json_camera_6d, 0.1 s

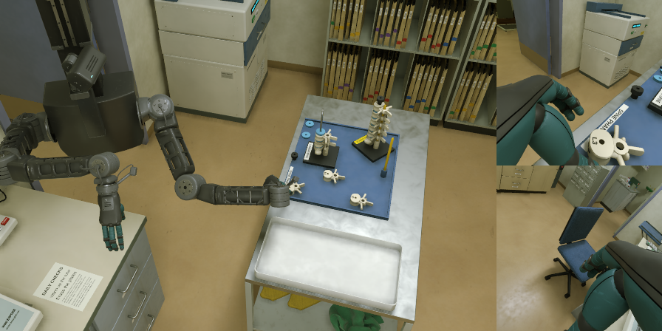R -397 207 1579, 5 71 71, 9 70 -71, 96, tips 15 -12 123, 21 106 124, 4 106 125, -13 107 122. L 140 86 2029, 47 22 86, 69 51 -51, 65, tips 15 -7 125, 24 -86 125, 6 -87 125, -10 -40 66. Base. Camera 1604, -2 -69 -72
{"right": {"position": [-0.397, 0.207, 1.579], "rotation": [0.994, -0.102, 0.031, 0.094, 0.701, -0.707], "gripper": 0.096, "thumb": [0.015, -0.012, 0.123], "index": [0.021, 0.106, 0.124], "middle": [0.004, 0.106, 0.125], "ring": [-0.013, 0.107, 0.122]}, "left": {"position": [0.140, 0.086, 2.029], "rotation": [0.553, -0.829, -0.088, 0.690, 0.514, -0.510], "gripper": 0.065, "thumb": [0.015, -0.007, 0.125], "index": [0.024, -0.086, 0.125], "middle": [0.006, -0.087, 0.125], "ring": [-0.010, -0.040, 0.066]}, "base": [0.000, 0.000, 0.000]}

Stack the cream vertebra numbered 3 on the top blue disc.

{"right": {"position": [-0.397, 0.207, 1.579], "rotation": [0.994, -0.102, 0.031, 0.094, 0.701, -0.707], "gripper": 0.096, "thumb": [0.015, -0.012, 0.123], "index": [0.021, 0.106, 0.124], "middle": [0.004, 0.106, 0.125], "ring": [-0.013, 0.107, 0.122]}, "left": {"position": [0.143, 0.086, 2.034], "rotation": [0.558, -0.825, -0.091, 0.683, 0.519, -0.514], "gripper": 0.064, "thumb": [0.015, -0.007, 0.125], "index": [0.023, -0.086, 0.125], "middle": [0.006, -0.086, 0.125], "ring": [-0.010, -0.040, 0.066]}, "base": [0.000, 0.000, 0.000]}
